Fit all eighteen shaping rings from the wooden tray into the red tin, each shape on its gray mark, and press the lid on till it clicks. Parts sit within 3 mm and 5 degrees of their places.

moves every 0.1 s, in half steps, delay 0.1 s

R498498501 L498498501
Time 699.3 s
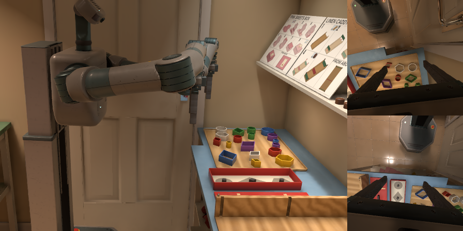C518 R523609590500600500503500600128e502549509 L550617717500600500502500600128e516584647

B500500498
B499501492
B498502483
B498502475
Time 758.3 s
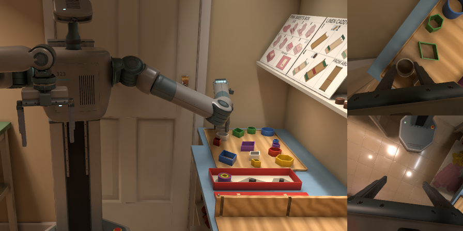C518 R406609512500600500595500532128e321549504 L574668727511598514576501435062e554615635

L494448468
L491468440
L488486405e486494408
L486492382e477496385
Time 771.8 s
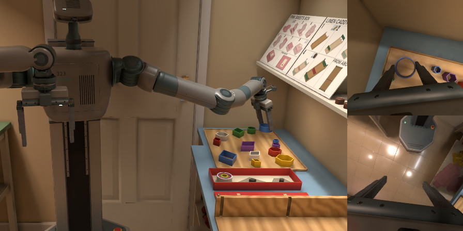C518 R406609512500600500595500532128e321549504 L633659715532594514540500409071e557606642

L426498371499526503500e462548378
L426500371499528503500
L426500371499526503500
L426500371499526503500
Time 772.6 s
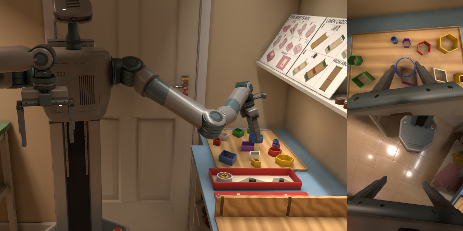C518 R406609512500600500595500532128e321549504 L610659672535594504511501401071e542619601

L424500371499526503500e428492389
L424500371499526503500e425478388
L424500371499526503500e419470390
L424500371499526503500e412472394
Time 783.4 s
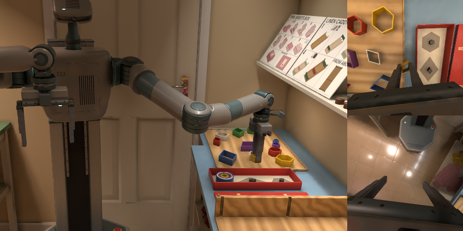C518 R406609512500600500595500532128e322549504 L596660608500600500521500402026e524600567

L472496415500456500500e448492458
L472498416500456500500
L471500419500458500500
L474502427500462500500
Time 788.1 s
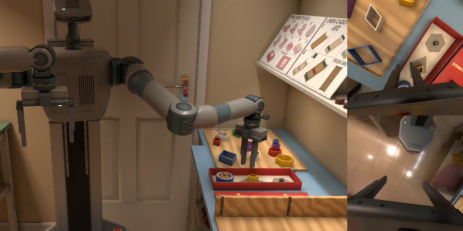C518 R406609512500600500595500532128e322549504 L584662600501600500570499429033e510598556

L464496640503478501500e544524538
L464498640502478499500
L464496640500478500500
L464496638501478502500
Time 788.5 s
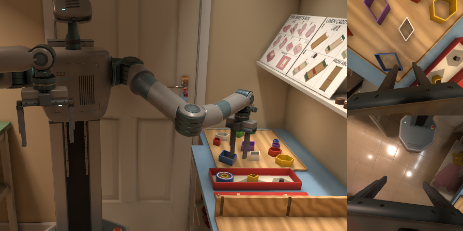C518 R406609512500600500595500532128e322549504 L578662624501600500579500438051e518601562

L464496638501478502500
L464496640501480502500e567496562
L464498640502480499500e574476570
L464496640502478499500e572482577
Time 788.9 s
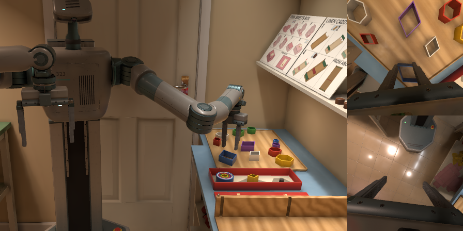C518 R406609512500600500595500532128e322549504 L572662647500600500586500448051e529602573

L462498639502478499500e569492587
L463500637501478502500e565506594
L466500625501482502500
L471498609500484500500
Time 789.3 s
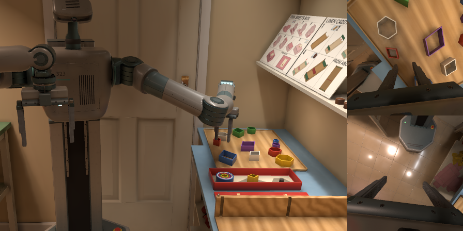C518 R406609512500600500595500532128e322549504 L566662670500600500592500460051e542600588

L478498579502488499500
L485496549502492499500
L493498523
hold
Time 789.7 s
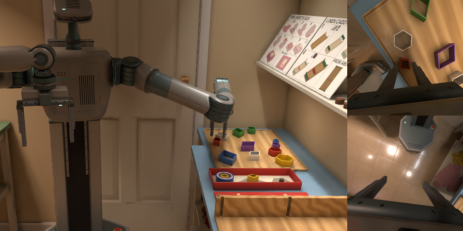C518 R406609513500600500595500532128e321549504 L563662683500600500594500466051e549600600

hold
hold
L499504503
L499512503
L498526501
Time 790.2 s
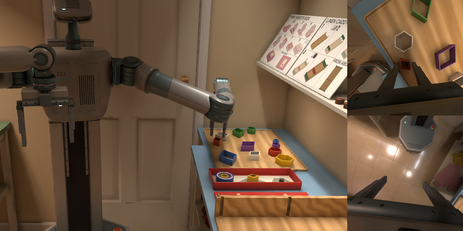C518 R406609512500600500595500532128e322549504 L563662684500600501594500466051e549600601

L498536501
L496536501
L498528501
hold
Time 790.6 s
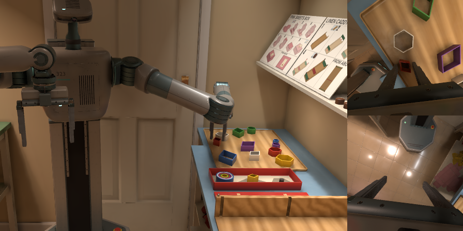C518 R406609512500600500595500532128e322549504 L563668684500600501594500466051e549602601

L498506501
hold
L498498501500500500479
hold
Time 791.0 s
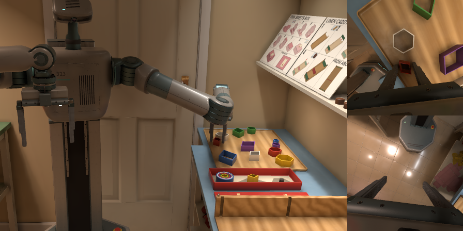C518 R406609512500600500595500532128e322549504 L563670684500600501594500466051e548603601

hold
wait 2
L498498501499500498493
L498498501499500498504
hold
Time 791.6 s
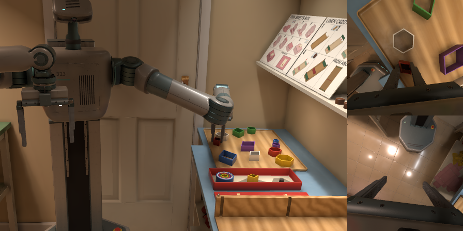C518 R406609512500600500595500532128e322549504 L563670684500600501594500466036e548603601

hold
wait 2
L496484501
L498468501
L497448499
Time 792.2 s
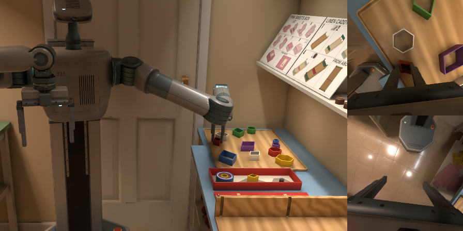C518 R406609512500600500595500532128e322549504 L563670684500600501594500466036e548603601

L500438494498496501500e503482495
L505448471498488501500
L513468443498478501500
L519486412500466500500
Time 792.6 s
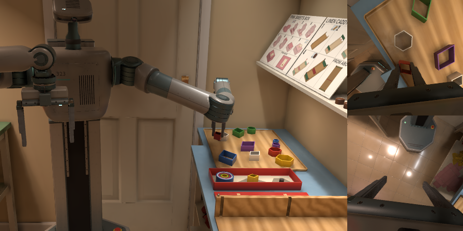C518 R406609512500600500595500532128e322549504 L563661682500600500595500469036e549600599

L524494393500458500500
L526496382500454500500
L527496377500452500500
L529498377500452500500e434480410
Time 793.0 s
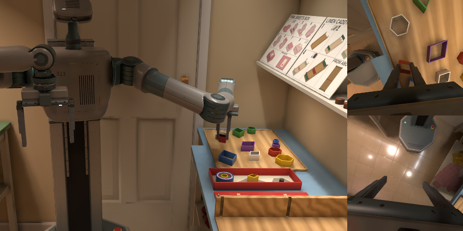C518 R406609512500600500595500532128e322549504 L567659666500600500600500490036e542596585

L529498377500452500500e432482415
L529498377500452500500
L529498377499452498500
L528498375497452499500
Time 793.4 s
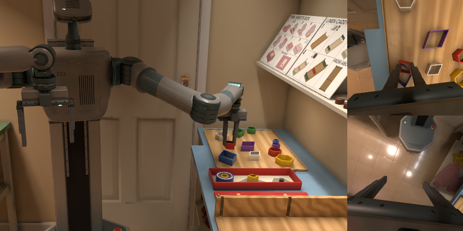C518 R406609512500600500595500532128e322549504 L573659645499600501598500519036e531592571

L527498377497452499500
L526496375497452499500
L529498377500452500500
L529498377500452500500
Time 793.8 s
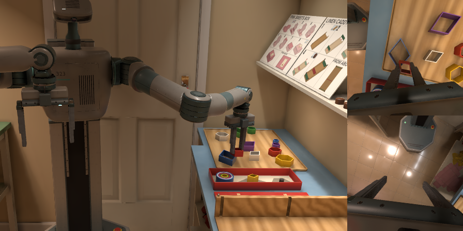C518 R406609512500600500595500532128e322549504 L578660623500600500589500545036e521588561

L529498377500450500500
L529498377499450498500
L528500379499452498500
L524502387499456498500
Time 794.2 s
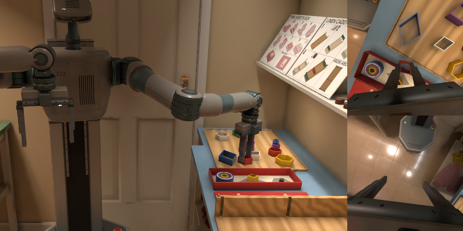C518 R406609512500600500595500532128e322549504 L583660602499600501573500569036e513585555

L520502403497462499500
L515502432497472499500
L510500459
L503498482500492500500
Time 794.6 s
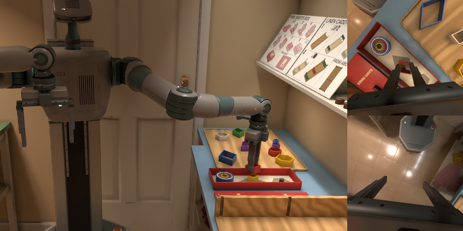C518 R406609512500600500595500532128e322549504 L587660585499600501555500584036e510583553

hold
hold
L498498501
hold
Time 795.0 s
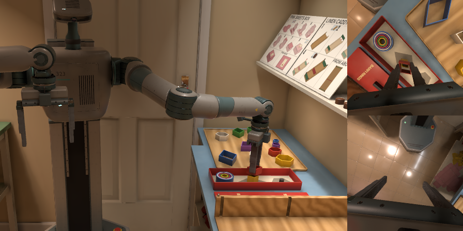C518 R406609512500600500595500532128e322549504 L588660582499600501552500585036e509583553

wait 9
L497496503
hold
hold
hold
L496502501
L496508501
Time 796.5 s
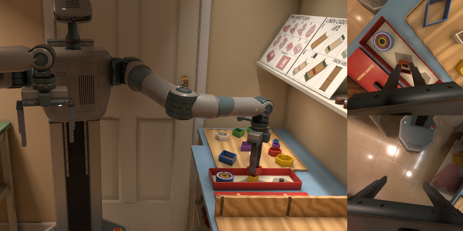C518 R406609512500600500595500532128e322549504 L588660583499600501552500585036e509583553

L497518503
L497526503
L499536503
L498540501
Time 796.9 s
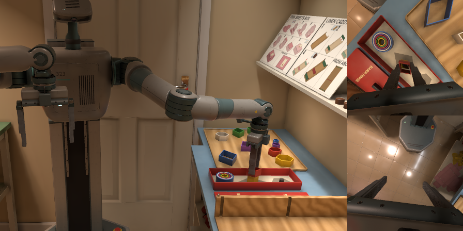C518 R406609512500600500595500532128e322549504 L587663583499600501552500585036e509585553

L500536500
L498526501
L498514501
hold
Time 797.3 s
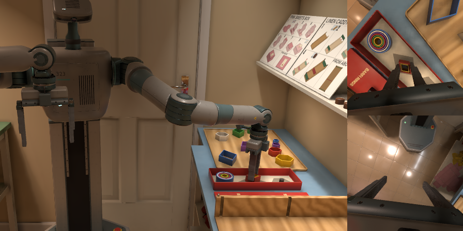C518 R406609512500600500595500532128e322549504 L587669583499600501552500585036e509589553

hold
hold
L498504501
L500498500
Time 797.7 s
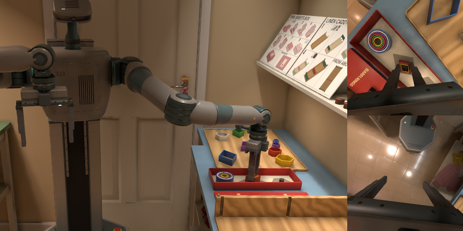C518 R406609512500600500595500532128e322549504 L587669583500600501552500585036e509589553

L499488503
L499474503
L499460503e497488497
L498452501
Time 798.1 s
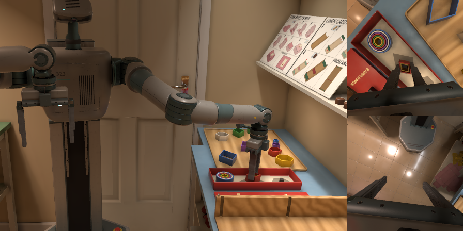C518 R406609512500600500595500532128e322549504 L588668583499600501552500585036e509588553

L496458501
L498464501
L498476501
L498484501
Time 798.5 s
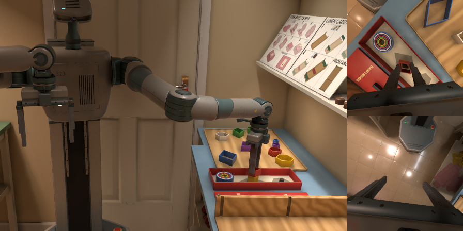C518 R406609512500600500595500532128e322549504 L587661583499600501552500585036e509585553

L499490503
L499494503
hold
hold
hold
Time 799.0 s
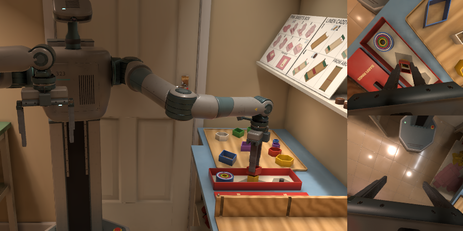C518 R406609512500600500595500532128e322549504 L587660583499600501552500585036e509584552

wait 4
L500502500
L499508498
L499520498
L500532500
L500540500
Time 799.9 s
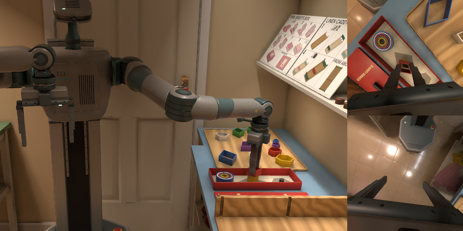C518 R406609512500600500595500532128e322549504 L588662582499600501552500585036e509585553

L498542501
L499536503
L499526503
L499514503
